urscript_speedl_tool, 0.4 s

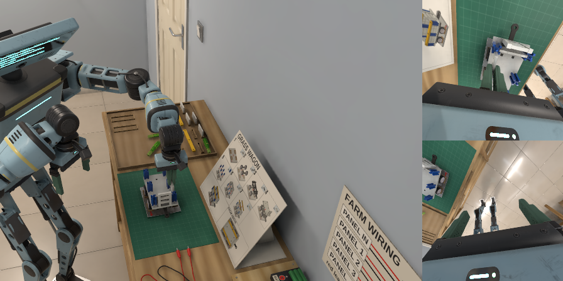R -371 890 999, 0 100 0, -42 0 -91, 110. L -97 1093 1229, 0 100 0, -96 0 -30, 5. Base. Camera 1220, 3 59 81, 100 -5 0

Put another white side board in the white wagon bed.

speedl(in_tool([0.000, 0.000, 0.000, 0.00, 0.00, 0.00]), a=5) # right
rq_move(0) # right
speedl(in_tool([0.000, 0.001, 0.058, 0.00, 0.00, 0.00]), a=5) # left
rq_move(254) # left
set_base([0.000, 0.000, 0.000])
